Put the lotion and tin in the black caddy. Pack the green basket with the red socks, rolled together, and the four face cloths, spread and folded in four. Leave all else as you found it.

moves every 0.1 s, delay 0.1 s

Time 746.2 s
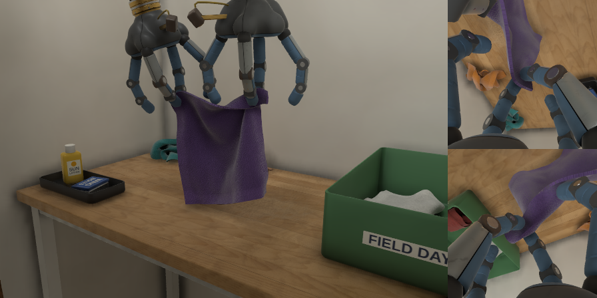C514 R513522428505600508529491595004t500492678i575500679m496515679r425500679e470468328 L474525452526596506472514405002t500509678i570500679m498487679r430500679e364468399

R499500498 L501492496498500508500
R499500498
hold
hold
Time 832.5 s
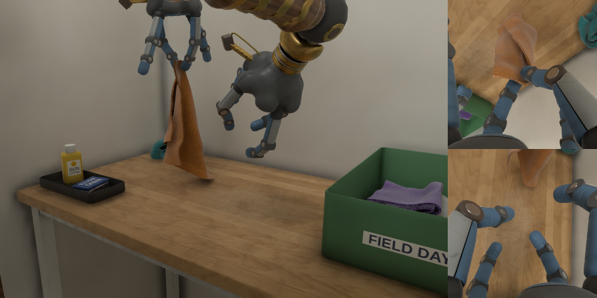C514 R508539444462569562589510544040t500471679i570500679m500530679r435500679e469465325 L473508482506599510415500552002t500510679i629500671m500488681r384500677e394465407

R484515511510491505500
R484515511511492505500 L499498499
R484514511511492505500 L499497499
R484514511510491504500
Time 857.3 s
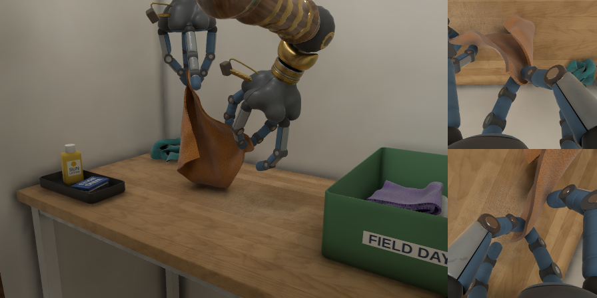C514 R512550453462584539576504565000t500494675i559500679m500514680r435500679e483466341 L480517480504600508402505482002t500510679i629500671m502488681r384500677e398465407

R511488495496498494500 L502503498499492499500
R511487496495499494500 L502504498499492499500
R510486496495499494500 L502504498500492499500
R510486496495498494500m500493497 L502503498500492499500
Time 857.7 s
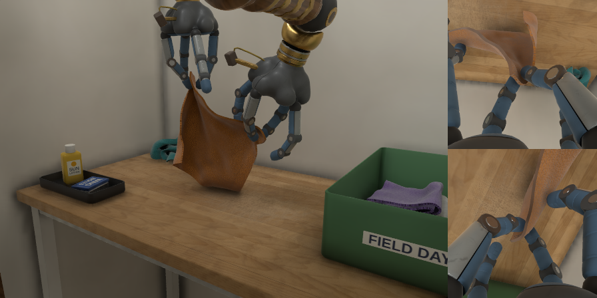C514 R518545451470590532575502566000t500494675i559500679m500514680r435500679e484466341 L481519479504600508405506470002t500510679i629500671m503488681r384500677e399464407

R510486497496499493500 L502503498499492499500
R509485498496499493500 L502504498499491499500
R508485498495498494500 L501504498499491499500
R508485498495499494500 L501504498499492500500
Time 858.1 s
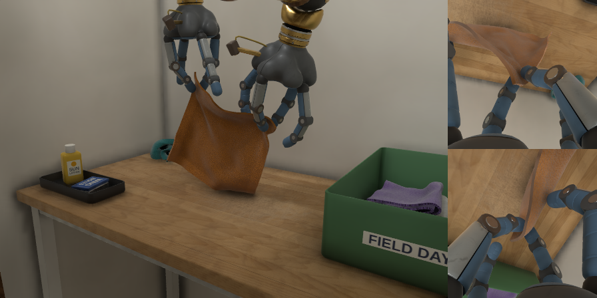C514 R523539450478594525573499568000t500494676i559500679m500514680r435500679e484466342 L482521478504600507410507457002t500510679i629500671m503488680r384500677e400464407

R507485499495499494500 L502504499500492500500
R505485499496498494500 L502503499500492499500
R505485499496499494500 L501503498499492499500
R504484500495499494500 L501504498499492499500
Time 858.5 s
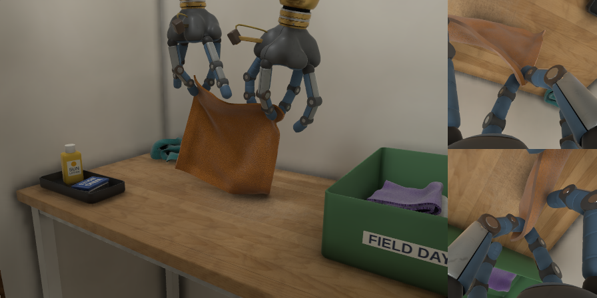C514 R526532449487597519572496570000t500494676i559500679m500514680r435500679e485466344 L484523478504600507416507446002t500510679i629500671m504488680r384500677e401464407

R504484501495498494500 L501504498500492499500
R504484501495499494500 L502504498500491499500
R503485501495499494500 L502504499499491499500
R501486501496499494500 L501503499499493499500
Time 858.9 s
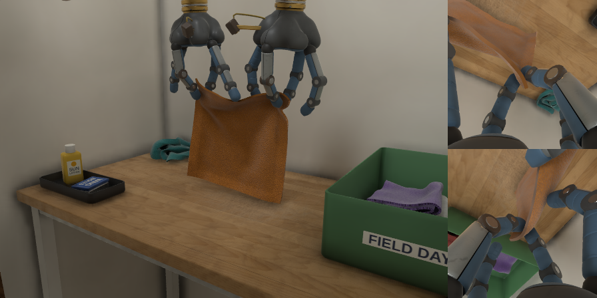C514 R529526449496599511570495571000t500494676i559500679m500514680r435500679e487466347 L485525478504600506424507435002t500510679i629500671m504488680r384500677e401464407

R501487501497499495500 L501502498500494500500
R500489501497499496500 L501502498500495500500
R499492501498499497500 L500501499500496499500
hold
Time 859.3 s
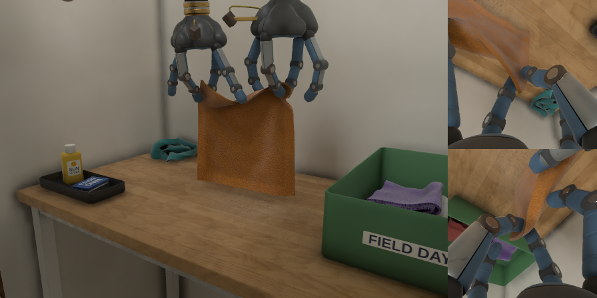C514 R530521450503600507569493573000t500494676i559500679m500514680r435500679e488466350 L486526477504600506431507428002t500510679i629500671m504488680r384500677e402464407

hold
L499499499500500500500
hold
hold
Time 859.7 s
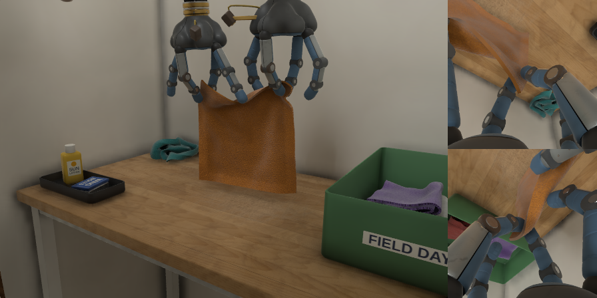C514 R530520450503600506568493573000t500494676i559500679m500514680r435500679e488466350 L486526477504600506431507428002t500510679i629500671m504488680r384500677e402464407

hold
hold
R500503499 L499503499
R500508498 L499507499
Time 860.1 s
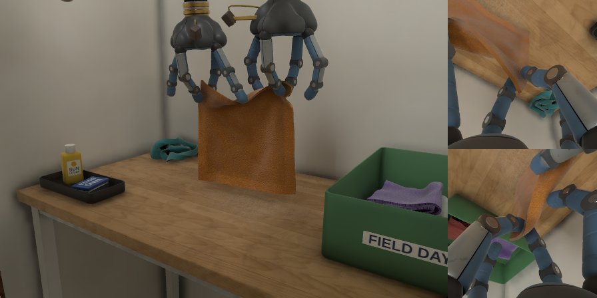C514 R530520450503600506568493573000t500494676i559500679m500514680r435500679e488466350 L486526477504600506431507428002t500510679i629500671m504488680r384500677e402464407

R500513496 L498511499
R499517494 L497515497
R496518491501500499500 L495517494501500499500
R493518489 L494518492
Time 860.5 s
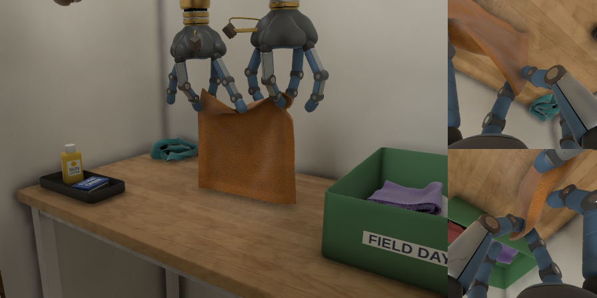C514 R530527448503600506568493573000t500494676i559500679m500514680r435500679e487466349 L485532477504600506431507428002t500510679i629500671m504488680r384500677e401464407

R491517486502500499500 L492517489501500499500
R491516485 L492515487502500499500
R491516485501500499500 L491515487502500499500
R490516485502500498500 L491515486501500499500
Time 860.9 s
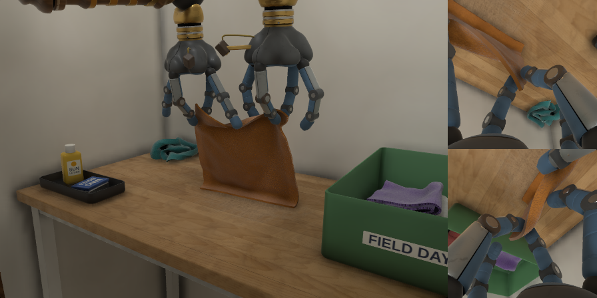C514 R527535442504600508568491573000t500494676i559500679m500514680r435500679e483466342 L482540472505600508432510428002t500510679i629500671m504488680r384500677e394465406

R490517484 L491516486501500499500
R490516484501500499500 L491516486501500499500
R490515485501500499500 L491515486501500498500
R489516485502500499500 L491515486
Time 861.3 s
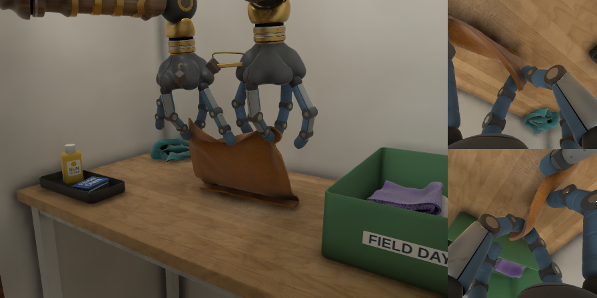C514 R523543436506599510568489572000t500494676i559500679m500514680r435500679e478466334 L479548466506599510432512428002t500510679i629500671m504488680r384500677e386466405

R490516484 L491515486501500499500m496514493
R490516484 L491515486501500499500
R490516484501500500500 L491515486
R491516485 L492514486e487500504
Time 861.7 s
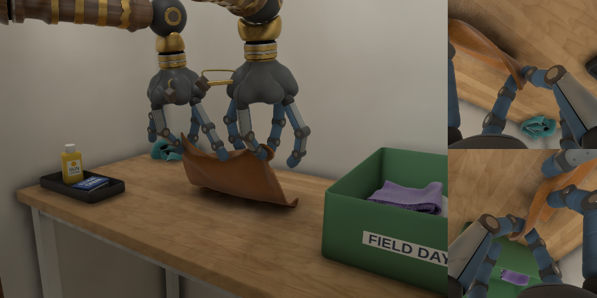C514 R518550429507599512568487572000t500494676i559500679m500514680r435500679e474466327 L475555460508599512432514428002t500510679i629500671m504488681r384500677e379466405

R491516485501500499500 L491514486501500500500
R490516485 L491515486
R489516484 L490515487
R490516484 L491514486500500499500
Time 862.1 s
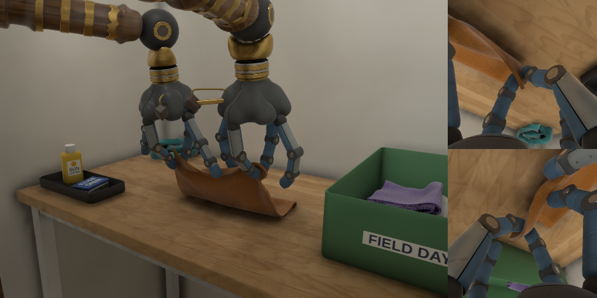C514 R514558423507599513568486572000t500494676i559500679m500514680r435500679e470465321 L471562454508599513432514428002t500510679i629500671m504488681r384500677e373466406

R490517484 L491514486
R491516484 L491515485
R490515484 L491514485
R490515484 L491512485
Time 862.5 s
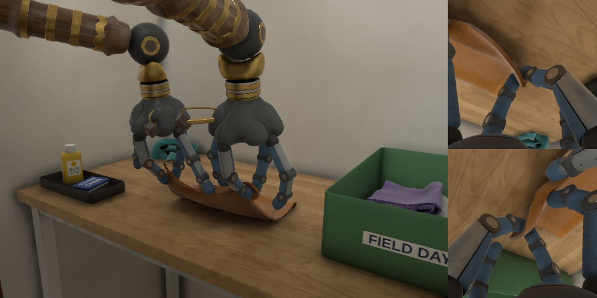C514 R511565417507599513568486572000t500494676i559500679m500514680r435500679e467464316 L468568449508599513432515428002t500510679i629500671m504488681r384500677e369466407

R490515484500500500500e492497494 L491512486499500500500
R490515484499500501500 L491513485498500501500
R491515486498500501500 L492512487498500501500
R493513488498500501500 L494510489498500501500
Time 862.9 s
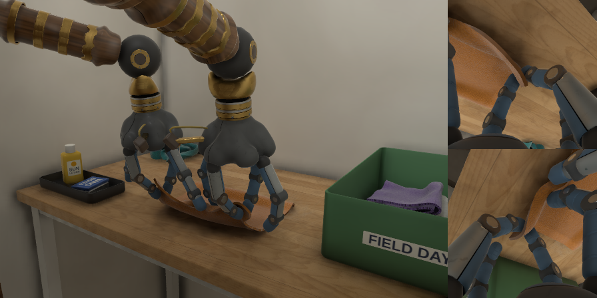C514 R506573409506599511568487572000t500494676i559500679m500514680r435500679e464462313 L464574441507599511432513428002t500510679i629500671m504488681r384500677e366466407

R495510491498500501500 L495508492498500501500
R497507494 L496506494498500501500
R498504497
hold
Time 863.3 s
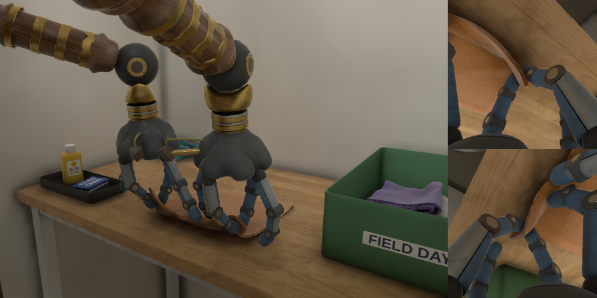C514 R504577406505599509568490572000t500494676i559500679m500514680r435500679e464462312 L462578438506599509432510428002t500510679i629500671m504488681r384500677e366466406

hold
hold
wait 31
R501496501 L500497501
R503491504499500501500 L501494503
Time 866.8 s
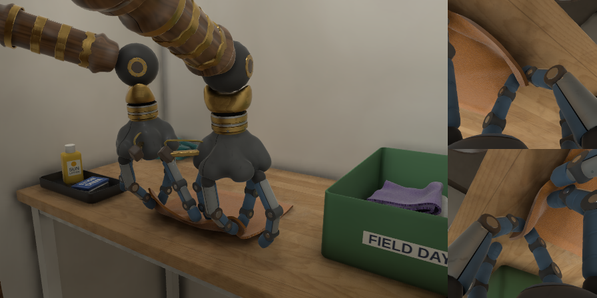C514 R504577406505599509568490572000t500494676i559500679m500514680r435500679e464462312 L462578438506599509432510428002t500510679i629500671m504488681r384500677e366466406

R504487507 L502491504499500501500
R506485509499500501500 L503489506
R507483510 L503487508499500501500
R507482511498500501500 L503487508498500501500
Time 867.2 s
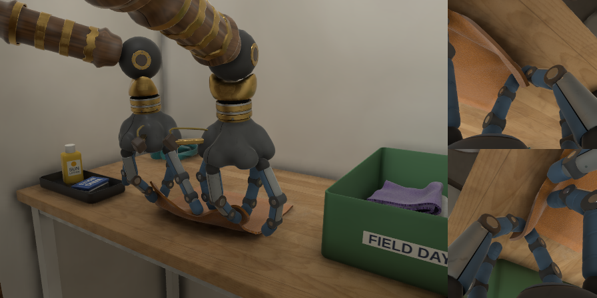C514 R506572409504600508568491572000t500494676i559500679m500514680r435500679e465463314 L463574440505600508432509427002t500510679i629500671m504488681r384500677e367466406

R508483513498500501500 L504488509498500501500
R509485515498500501500 L506489511498500501500
R510488516497500501500 L507491513498500502500
R511490518497500502500 L507493514498500502500
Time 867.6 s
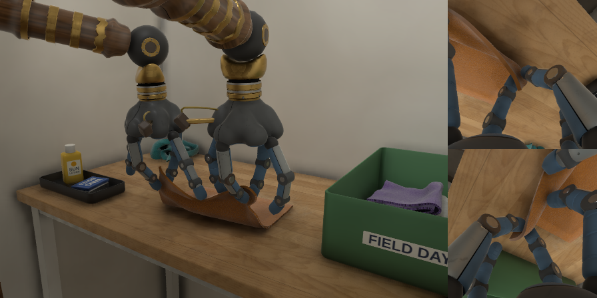C514 R510565414503600505568494573000t500494676i559500679m500514680r435500679e468464319 L465569445504600504431506427002t500510679i629500671m504488681r384500677e370466406

R512493519497500502500 L508494515498500502500
R512494520497500502500 L508495515498500502500
R511496520497500502500 L508497515498500502500
R511499519498500502500 L508499514498500502500
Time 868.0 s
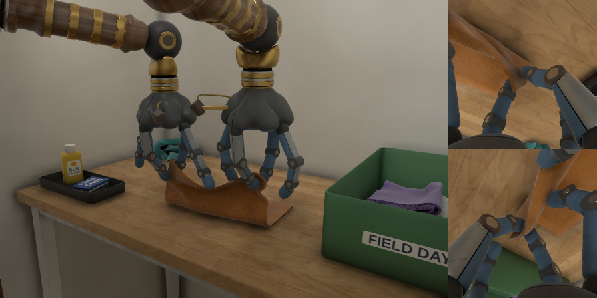C514 R515562423500600501569499573000t500494676i559500679m500514680r435500679e475466330 L469566452501600500431501427002t500510679i629500671m504489681r384500677e379466405

R511502518498500502500 L508501514498500502500
R511504518497500501500 L508503514498500502500
R511505518497500501500 L508504515498500502500
R511507518498500502500 L509505514498500501500
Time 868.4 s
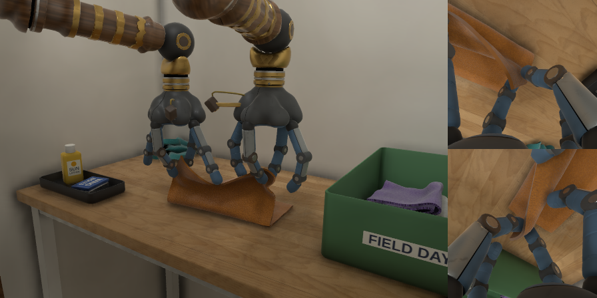C514 R520563432498600496569504573000t500494676i559500679m500514680r435500679e482466341 L473567458498600496431496428002t500510679i629500671m504489681r384500677e391466405

R510509517498500502500 L508506513498499501500
R509511515498500501500 L507507512498500502500
R507511514498500501500 L506508511498500502500e531492506
R506511512498500501500 L505508509498500501500e528492506
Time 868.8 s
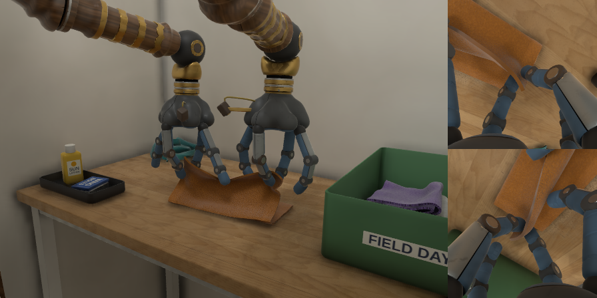C514 R525567439495600492568509572000t500494676i559500679m500514680r435500679e490465353 L476570465496600492431491428002t500510680i629500671m504489681r384500677e404463408

R505509508499500501500 L504506505499500501500
R503506505499500501500 L502503504
R501502503 L501501502
hold
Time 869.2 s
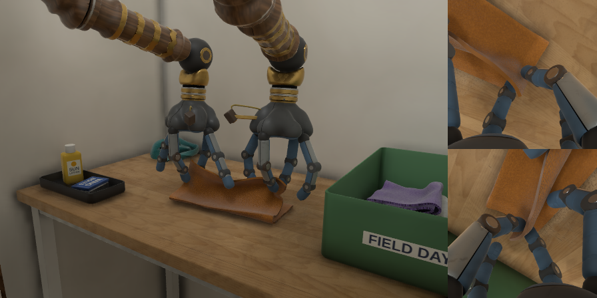C514 R528572444493599489568513572000t500494676i559500679m500514680r435500679e495463361 L479574468494599489432488428002t500510680i629500671m504489681r384500677e413461410

R499499499
L498499499500500500500
hold
hold
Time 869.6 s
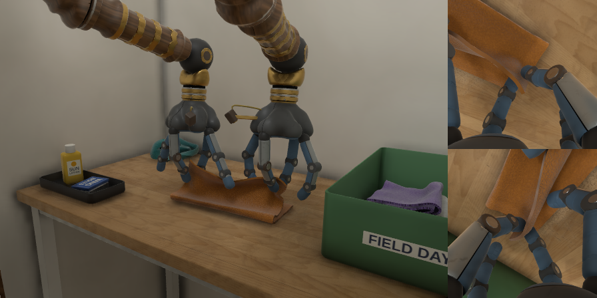C514 R528572444493599489568512572000t500494676i559500679m500514680r435500679e495463362 L478574468494599489432488428002t500510680i629500671m504489681r384500677e413461410

hold
R500501500 L500501500
R500503501 L501502501
R501505503 L501503502499500500500
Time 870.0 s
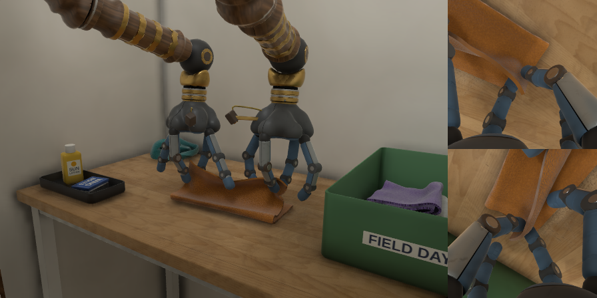C514 R528573444493599489568512572000t500494676i559500679m500514680r435500679e495463362 L479574468494599489432488428002t500510680i629500671m504489681r384500677e414460410

R502506505 L502505503
R502508505499500501500 L503506503
R501509503 L501507502499500501500
R501508502499500500500 L500507501
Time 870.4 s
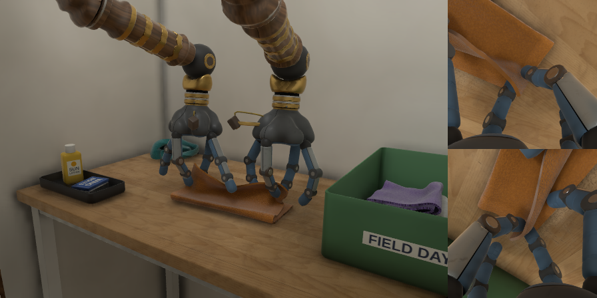C514 R529577446492599488568514572000t500494676i559500679m500514680r435500679e498461367 L480577470493599488432487428002t500510680i629500671m504489681r384500677e418459413

R499508500499500500500 L499505499499500501500
R499505499 L499504498
R499504498500500501500 L499503499
hold
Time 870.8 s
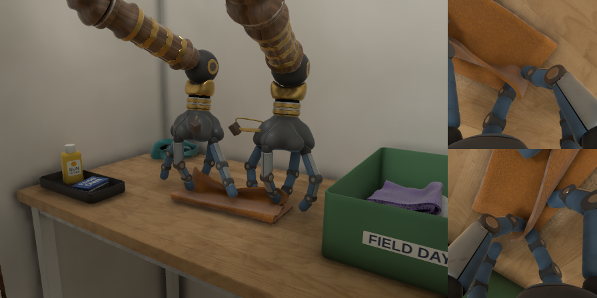C514 R529580446492599487568515572000t500494676i559500679m500514680r435500679e500460371 L480580470492599486432485428002t500510680i629500671m504489681r384500677e421457416

hold
hold
hold
hold
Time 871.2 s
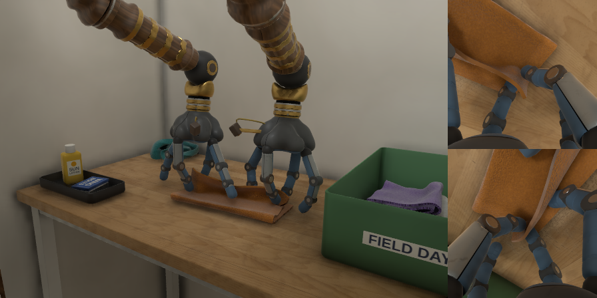C514 R529580446491599487568516572000t500494676i559500679m500514680r435500679e500460371 L480580470492599487432485428002t500510680i629500671m504489681r384500677e422457416

hold
hold
Lt500502500m497498500
hold
Lt500502500
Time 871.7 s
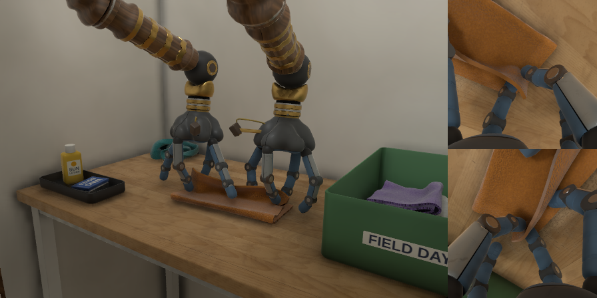C514 R529580446491599487568516572000t500494675i559500679m500514680r435500679e500460371 L480580470492599487432485428003t500511680i629500671m504489680r384500677e422457416

Lt500500499m497498500
hold
Lm499498500
Lm500498500
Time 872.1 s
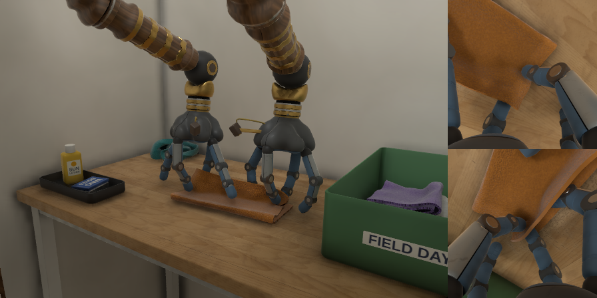C514 R529580446491599487568516572000t500494675i559500679m500514680r435500679e500460371 L480580470492599487432485428006t500512679i629500671m500486680r384500677e422457416

Lm500498500
Lm500498500
Lm500498500
Lm500498500
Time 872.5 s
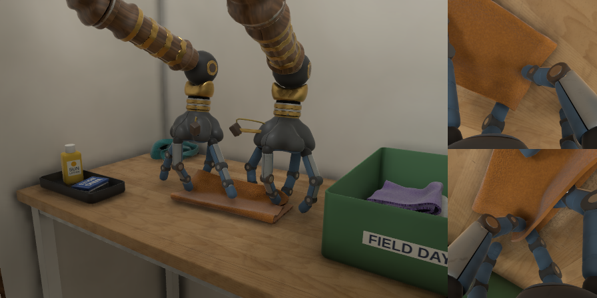C514 R529580446491599487568516572000t500494675i559500679m500514680r435500679e500460371 L480580470492599487432485428008t500512679i629500671m500484680r384500677e422457416

Lm500498500
Lm500498500
Rt500501499m500503501 Lm500498500
Lm500498500
Lm500498500
Rt500501499m500503500 Lm500498500
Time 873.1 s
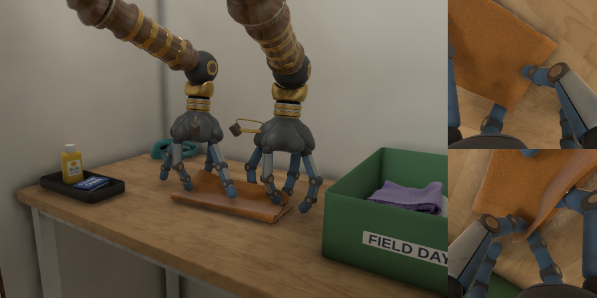C514 R529580446491599487568516572002t500495675i559500679m500517682r435500679e500460371 L480580470492599487432485428012t500512679i629500671m500480680r384500677e422457416

Lm500498500
Rm500503500 Lm500498500
Rm500503500 Lm500498500
Lm500498500
Rm500503500 Lm500498500
Rm500503500 Lm500498500
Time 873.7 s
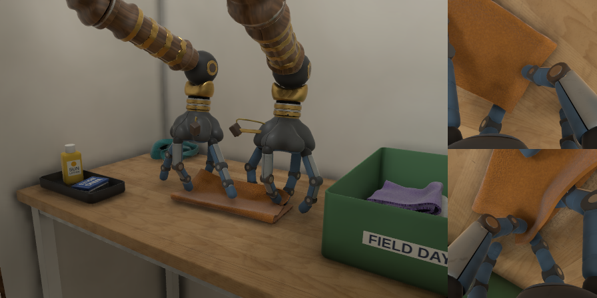C514 R529580446491599487568516572005t500496674i559500679m500521681r435500679e500460371 L480580470492599487432485428015t500512679i629500671m500477680r384500677e421457416

Lm500498500
Rm500503500 Lm500498500
Lm500498500
Rm500503500 Lm500498500
R499498501m500503500 L501498501m500498500
R501497503 L503497505m500498500
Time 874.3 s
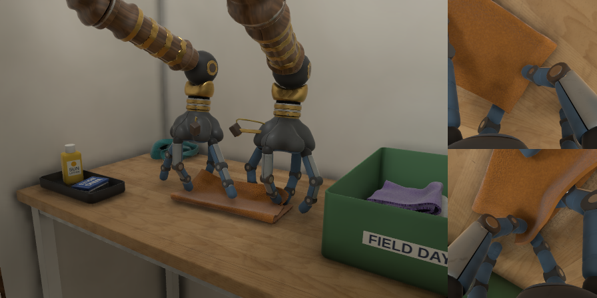C514 R529580446491599487568516572008t500496674i559500679m500524681r435500679e500460371 L480580470492599487432485428018t500512679i629500671m500474680r384500677e421457416

R503495506m500503500 L505494510m500498500
R504493508m500503500 L506490513m500498500
R505490509 L506485514m500498500
R504487508m500503500 L503480513m500498500
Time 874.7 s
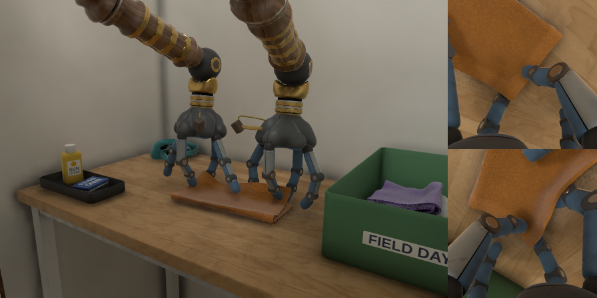C514 R530579449491599487568516572011t500496674i559500679m500527681r435500679e501459374 L482578473492599487432485428020t500512679i629500671m500472680r384500677e425455419

R503485506m500503500 L498478511m500498500
R501485503500501499500 L490479507502500499500m500498500
R500486502500502499500m500503500 L483481505503500498500m500498500
R498488501501503499500m500503500 L478482503503500498500m500498500
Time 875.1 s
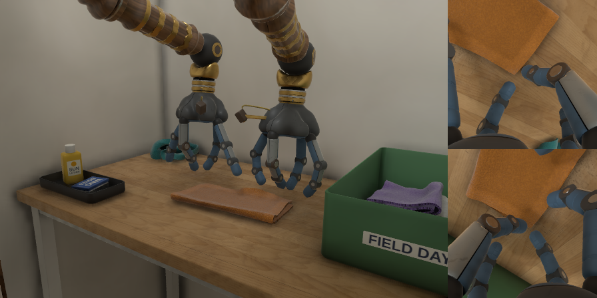C514 R533573452492599487568515571015t500496674i559500679m500531681r435500679e501459374 L482569479493599488432486428022t500512679i629500671m500470680r384500677e422456417

R497491500502505498500 L477483503503500498500m500498500
R496493499502507498500m500503500 L477484504504500498500m500498500
R496494500502507498500m500503500 L477484504504500498500m500498500
R495495499502507498500 L477484503503500498500m500498500
